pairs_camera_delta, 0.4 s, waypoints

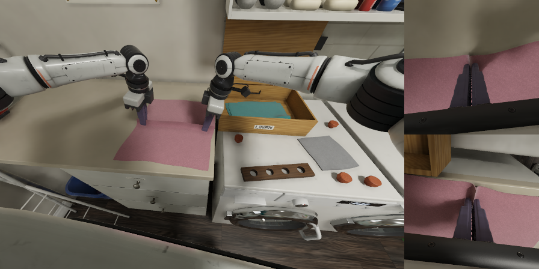R 13 -30 562, -23 61 76, -13 75 -64, 3. L -253 -57 585, -22 61 76, 13 -75 64, 3. Base. Camera 481, 0 -65 -76

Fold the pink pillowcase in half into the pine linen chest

R: position x=+1 y=-16 z=-18 rotation rx=+0.3 ry=+0.8 rz=+0.0 grip=+3 | L: position x=+0 y=-15 z=-19 rotation rx=+0.2 ry=+0.3 rz=-0.3 grip=+3 | base forward=+0 left=+0 turn_left=+0.0
